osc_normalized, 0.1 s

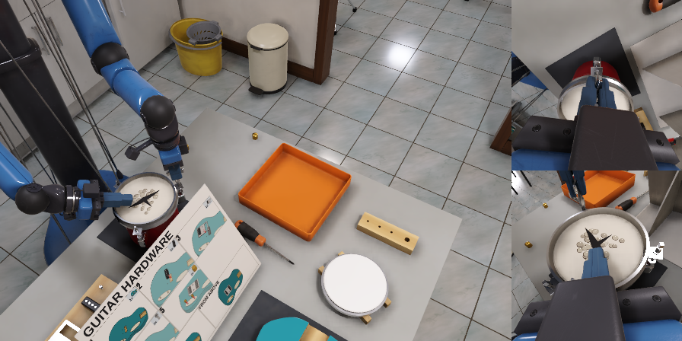R 558 70 154, 27 86 -44, 95 -30 0, 0. L 583 209 189, 0 0 -100, 96 -29 0, 8. Base. Camera 1319 -9 1100, -53 34 -78, 57 82 -3

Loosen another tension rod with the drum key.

[0.000, 0.000, 0.000, 0.000, 0.000, 0.000, 1.00, 0.000, 0.001, -0.006, 0.000, 0.000, 0.000, 1.00, 0.000, 0.000, 0.000]
